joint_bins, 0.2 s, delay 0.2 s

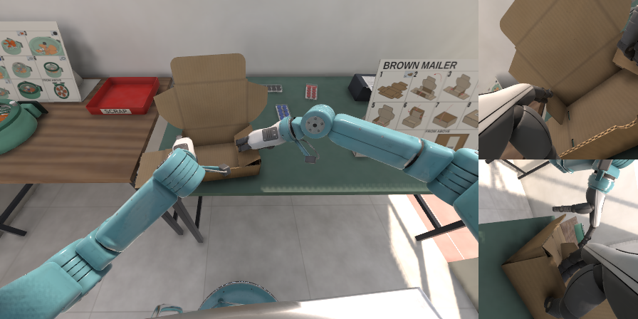R joints 66 43 -70 98 84 -39 -60, 549 -85 61, 46 17 -87, -9 98 15, 38, tips 13 27 123, 20 84 126, 5 77 124. L joints 37 15 -49 120 -15 -103 59, 499 106 69, 22 6 -97, -94 -26 -23, 96, tips 5 24 117, 24 -127 113, 4 -132 119. Torso joints 249. Base. Camera 166 -7 512, 60 -6 -80, -9 -100 0

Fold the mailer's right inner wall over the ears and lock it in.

128 128 128 128 128 128 128 91 128 128 128 128 128 128 128 128 128 127 129 128 127 128 131 129 255 128 128 128 128 128 128 128 128 128 128 128 128 128
